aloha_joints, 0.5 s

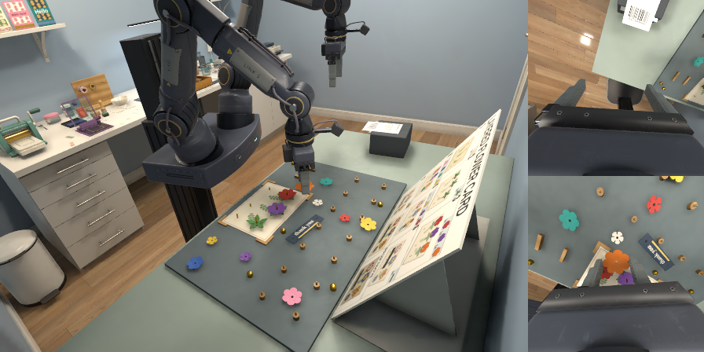R joints -6 30 -15 102 -17 47 -19, 461 -265 78, 1 0 -100, 39 -92 0, 49. L joints -22 23 -9 89 -17 73 19, 469 162 228, 0 0 -100, 0 -100 0, 110. Torso joints 503. Base. Camera 653 -888 522, -37 76 -53, 92 36 -13
[-0.386, 0.410, -0.160, 1.555, -0.289, 1.278, 0.334, 1.00, -0.113, 0.530, -0.269, 1.785, -0.289, 0.813, -0.324, 0.44, 0.503, 0.000, 0.000, 0.000]

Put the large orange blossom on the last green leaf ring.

[-0.386, 0.411, -0.161, 1.555, -0.289, 1.278, 0.334, 1.00, 0.129, 0.353, -0.288, 1.971, -0.335, 0.721, -0.702, 0.42, 0.503, 0.000, 0.000, 0.000]
